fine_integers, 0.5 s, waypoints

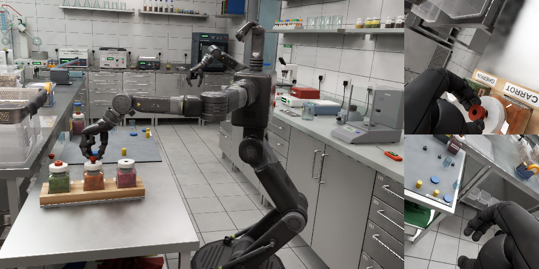R 397 -336 304, 0 0 -100, 97 25 0, 30, tips 15 25 125, 24 69 126, 6 69 125, -10 40 66, -21 39 60. L 444 675 161, -1 24 -97, -100 -5 0, 18, tips 15 -28 124, 24 -60 126, 6 -61 125, -10 -44 56, -22 -42 51. Base. Camera -247 1728 585, 26 -93 -26, -96 -28 5
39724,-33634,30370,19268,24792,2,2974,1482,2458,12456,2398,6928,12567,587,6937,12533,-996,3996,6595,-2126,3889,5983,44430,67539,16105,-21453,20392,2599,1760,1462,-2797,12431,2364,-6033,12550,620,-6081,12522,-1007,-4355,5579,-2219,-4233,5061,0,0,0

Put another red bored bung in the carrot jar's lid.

39736,-33636,30363,19268,24794,-4,3014,1503,2426,12502,2403,6944,12571,585,6953,12539,-1030,4076,6526,-2097,3892,5987,44524,66990,15584,-20531,19518,4039,315,1600,-3760,12222,2281,-5550,12455,600,-5675,12334,-1017,-4375,5563,-2186,-4234,5053,9,-1,0
